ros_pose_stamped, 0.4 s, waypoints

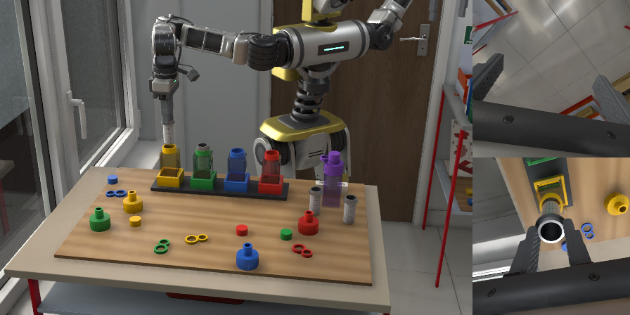R 112 -562 224, -1 0 -100, 79 -61 -1, 29. L 277 294 455, 0 0 -100, 0 100 0, 110. Base. Camera 1627 -1169 847, -80 43 -42, 48 88 0
right_pose: {position: {x: 0.1120, y: -0.5623, z: 0.2237}, orientation: {x: -0.896, y: -0.443, z: 0.003, w: 0.002}}
right_gripper: {position: 0.0293}
left_pose: {position: {x: 0.2770, y: 0.2936, z: 0.4547}, orientation: {x: 0.000, y: 1.000, z: 0.000, w: 0.000}}
left_gripper: {position: 0.1100}
base: {forward: 0.0000, left: 0.0000, turn_left: 0.000}

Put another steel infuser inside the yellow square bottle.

right_pose: {position: {x: 0.1121, y: -0.5615, z: 0.1903}, orientation: {x: -0.896, y: -0.443, z: 0.000, w: -0.002}}
right_gripper: {position: 0.0257}
left_pose: {position: {x: 0.2770, y: 0.2935, z: 0.4547}, orientation: {x: 0.000, y: 1.000, z: 0.000, w: 0.000}}
